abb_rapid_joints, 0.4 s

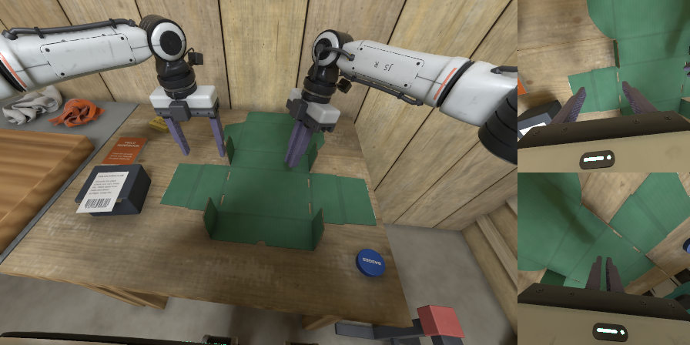R joints 91 14 -95 56 -70 88 -75, 537 -58 79, -21 19 -96, -88 -46 10, 11. L joints 97 33 -98 80 99 -84 43, 540 174 99, 0 -7 -100, -5 -100 7, 88. Torso joints 317. Base. Camera 147 5 482, 65 4 -76, 6 -100 0
T_ROB_R: MoveAbsJ [90.9,13.8,-94.9,56.4,-70.4,88.0,-74.9], vmax, fine, tool0;
T_ROB_R: g_MoveTo 11.2;
T_ROB_L: MoveAbsJ [96.9,33.3,-97.9,80.2,99.1,-83.9,43.1], vmax, fine, tool0;
T_ROB_L: g_MoveTo 88.1;
Set_torso [316.9];
Set_base [0.0,0.0,0.0];

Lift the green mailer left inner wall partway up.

T_ROB_R: MoveAbsJ [88.2,9.9,-96.0,48.8,-68.5,88.9,-62.6], vmax, fine, tool0;
T_ROB_R: g_MoveTo 6.2;
T_ROB_L: MoveAbsJ [95.8,40.0,-98.7,86.9,96.8,-83.1,43.2], vmax, fine, tool0;
Set_base [-0.1,0.0,0.0];
